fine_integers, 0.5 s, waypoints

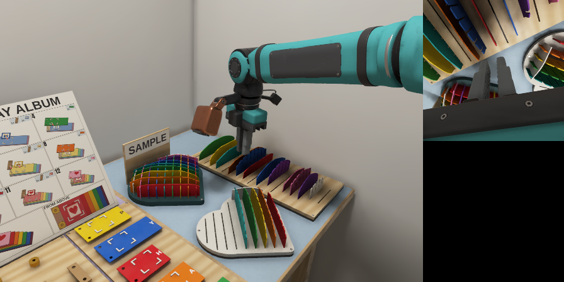R 646 327 96, 0 -1 -100, -84 -54 0, 12. Base. Camera -108 450 482, 90 -4 -44, -3 -100 3
64579,32747,9595,27538,-15043,76,1206,0,0,0

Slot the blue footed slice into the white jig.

69459,30608,7862,29230,-11407,162,1206,13,12,0
